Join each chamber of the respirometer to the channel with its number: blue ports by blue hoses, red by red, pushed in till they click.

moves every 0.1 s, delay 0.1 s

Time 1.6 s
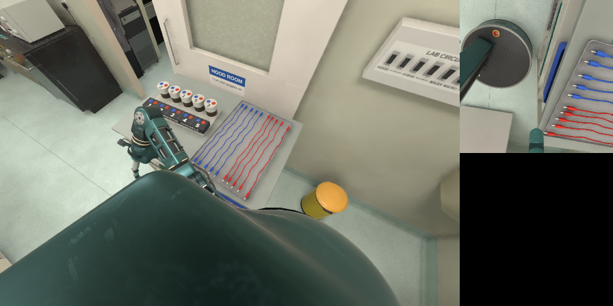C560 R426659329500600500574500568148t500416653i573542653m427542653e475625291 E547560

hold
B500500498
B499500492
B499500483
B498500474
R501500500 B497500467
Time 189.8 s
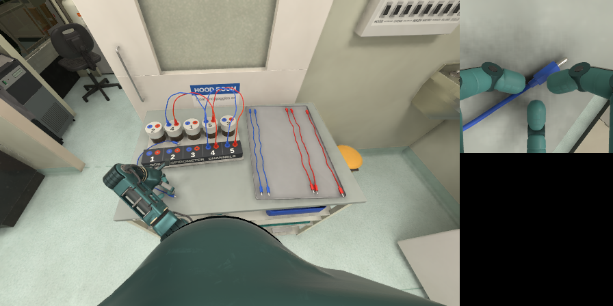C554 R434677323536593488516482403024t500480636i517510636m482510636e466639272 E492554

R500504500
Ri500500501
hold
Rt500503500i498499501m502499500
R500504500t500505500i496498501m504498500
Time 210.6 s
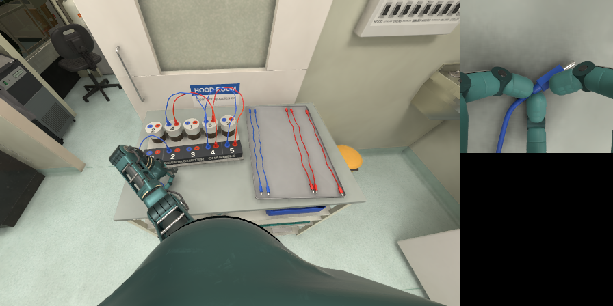C554 R429679327513593466437481425013t500487635i519511634m492505636e456626288 E492554

hold
Rt500502500
R501503499
R501499499
R501494499
R500488499i498499501
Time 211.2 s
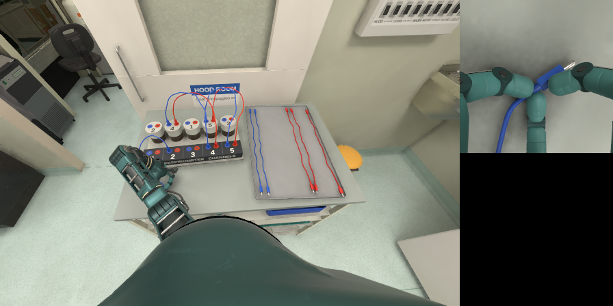C554 R429679327513593465437481425011t500488636i518510634m492504636e457627287 E492554

R500483500500498500500t500503499i498499500m503498498
R500482500501495500500i498499499m504498497
R500482500503491500500
R500483500505489501500t500503498i498499499
R500489500i499499500
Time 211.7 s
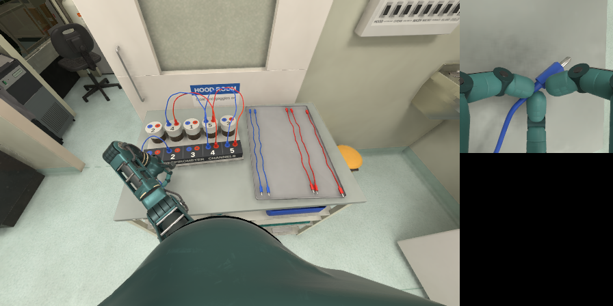C554 R429671327516594469443483420009t500489636i516509634m493504636e456627286 E492554

R500496500501498500500
hold
Rm504497497
R500500500
hold
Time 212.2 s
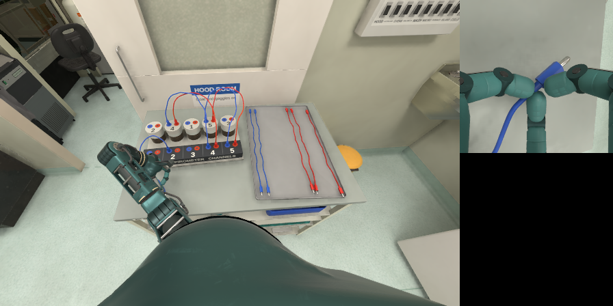C554 R429668327517595472448485416008t500489636i515509634m493504636e457628284 E492554

hold
R498495500504497501500t500504498
R495489501508494502500
R493479500512492502500
R490469500515491503500
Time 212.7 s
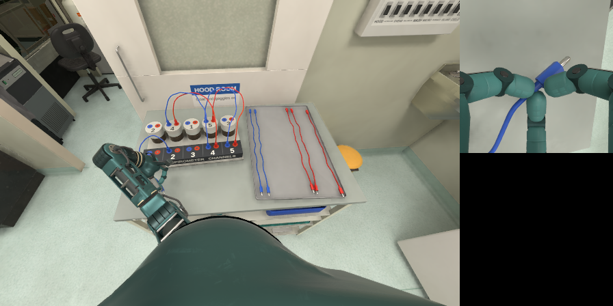C554 R428665327517597481453491412008t500489636i515509634m493504636e457629282 E492554

R487459500516492504500
R485452501516494505500
R484449502516496506500i498499499m506497496
R483448502514498506500t500505497i497498499m507496495
R483447502512499506500t500506496i496498498m508496494
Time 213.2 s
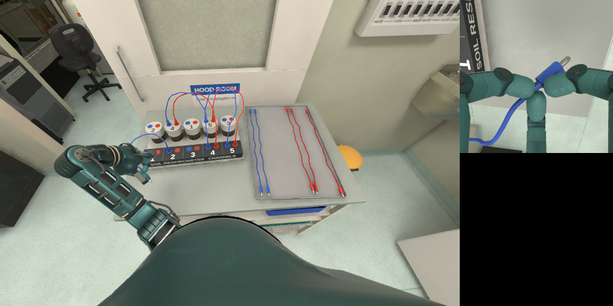C554 R420641329508599513463515408007t500489636i514508634m493504636e452629277 E492554

R483447502511500507500t500507496i496498498m509495493
R483448503511500507500t500508496i496498498m510494493
R482448505510501507500t500509495i497498498m511494492
R481449508509501508500t500508496i499499500m509495493
R479451513509501509500t500506497i502501502m507496495
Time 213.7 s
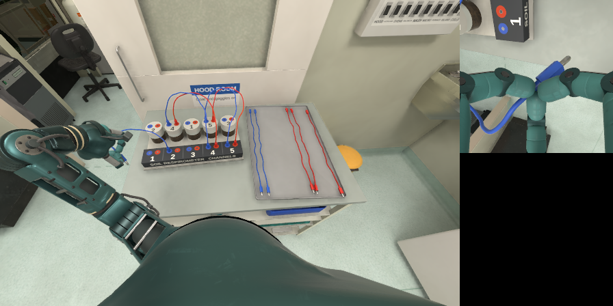C554 R410612331496595532460528413003t500489637i509505631m493504637e440618278 E492554

R477458522510501509500t500505497i503502503m506496496
R475465530511500509500
R475473538510500509500t500506497i501501501m507496495
R476480544510500509500t500507496i499499499m508495494
R479488549510500509500t500508495i498499498m509495493
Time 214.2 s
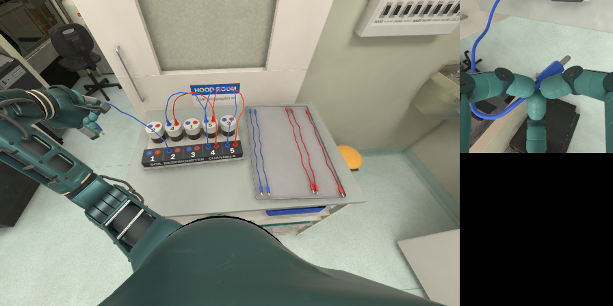C554 R395591350480584550453537420005t500489637i512507634m493504637e433601286 E492554

R484497551510501509500t500509494i497498498m510494492
R493508552510501508500i497498498m511494491
R501517551509501508500t500510493i496498498m512493490
R509526549508501508500
R514532545508501508500
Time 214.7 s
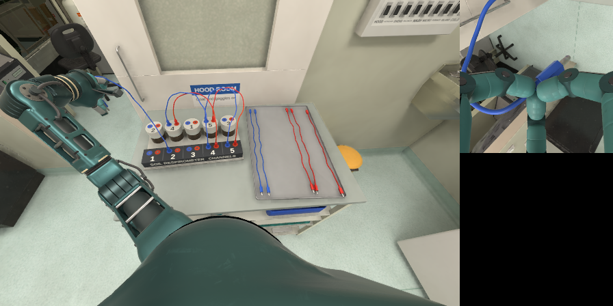C554 R392595377470571564446543427002t500490637i508505632m493504637e440602295 E492554

R516538541508501508500t500510493
R515542537507501507500
R512546530507500507500
R510550524506499507500
R509553519505498507500
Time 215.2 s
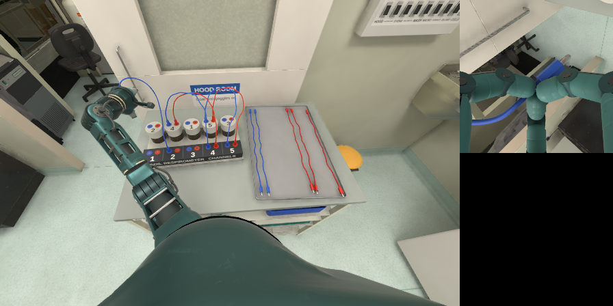C554 R398615395463559571440544433002t500490637i508505632m493504637e450612297 E492554

R507552516505498507500t500510494i499499499m511493491
R506544511503497506500t500510493i498499499m512493490
R504531507502497504500
R502517504t500509494i499499499m511494491
Rt500507496i502501501m508495494
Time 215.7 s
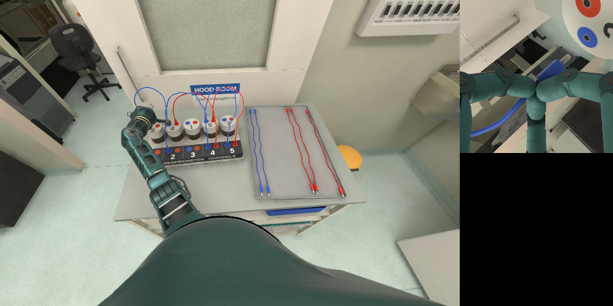C554 R401638402454551573439542433002t500490637i508505632m493504638e458620296 E492554

Rt500506496i503502502m507496495
hold
hold
hold
hold
R500504500500501501500
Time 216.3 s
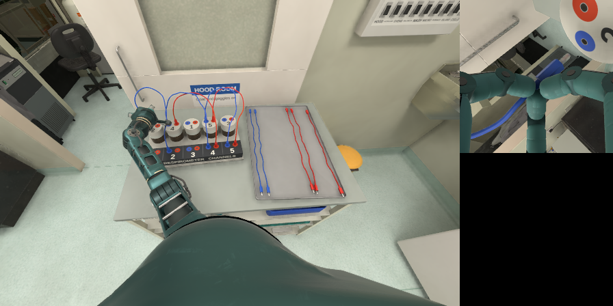C554 R401638402454551573439542433004t500490638i511506634m493504638e458620296 E492554

R500508500499501502500
R500509500499501503500
R501509501499501503500
R501508500
R500506500500501500500
